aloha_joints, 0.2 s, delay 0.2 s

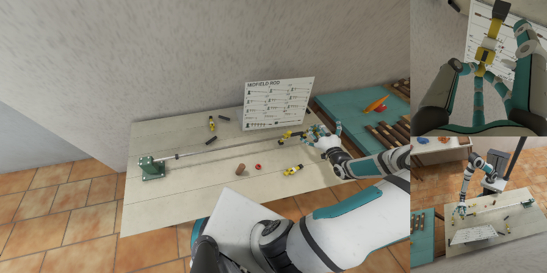R joints 27 35 120 -61 -66 -33, 674 -92 972, 88 44 -18, -28 78 56, 15, tips 0 -15 146, 89 -29 145, 10 14 146, -9 12 146, -88 -28 145. Torso joints 630. Base. Camera 4 219 1564, 48 26 -84, 48 -88 0
[0.479, 0.604, 2.091, -1.066, -1.152, -0.568, 0.10, 0.000, -0.015, 0.146, 0.089, -0.029, 0.145, 0.010, 0.014, 0.146, -0.009, 0.012, 0.146, -0.088, -0.028, 0.145, 0.630, 0.000, 0.000, 0.000]

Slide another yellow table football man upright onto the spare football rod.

[0.465, 0.538, 2.135, -1.094, -1.063, -0.515, 0.00, 0.002, 0.003, 0.134, 0.089, -0.029, 0.146, -0.003, -0.004, 0.132, 0.000, 0.002, 0.138, -0.088, -0.029, 0.145, 0.630, 0.000, 0.000, 0.000]
